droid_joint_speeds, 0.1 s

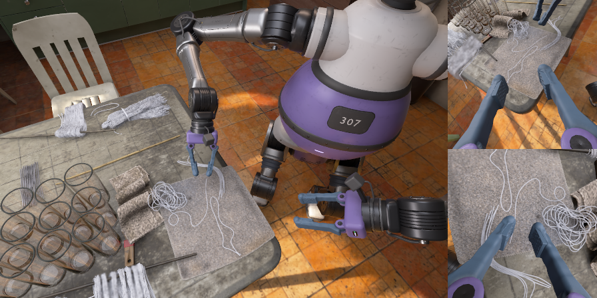R joints -45 67 26 133 -129 49 20, 386 -386 88, 60 17 -78, 27 -96 1, 22. L joints 51 11 -49 90 82 -66 140, 484 -106 197, -5 -86 -51, -100 7 -3, 45. Torso joints 143. Camera 757 -228 725, -59 -15 -80, -27 96 2

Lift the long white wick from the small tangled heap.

[0.34, -0.02, -0.74, -0.19, -0.47, -0.25, 0.21, 0.78, 0.08, -0.22, -0.22, -0.17, -0.30, -0.01, 0.36, 0.55, 0.002]
